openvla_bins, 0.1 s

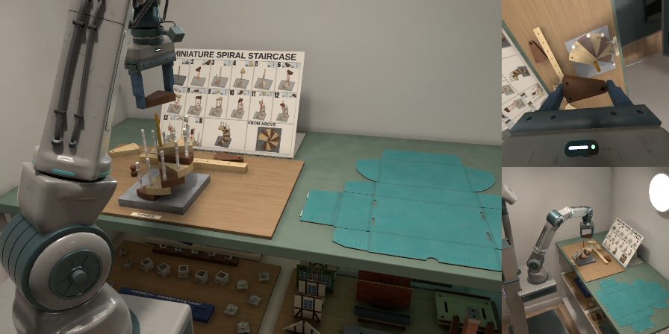R -213 -156 963, 2 90 44, -53 38 -76, 81. Camera 511, -3 -90 -44

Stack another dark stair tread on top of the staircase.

128 128 128 128 128 128 164
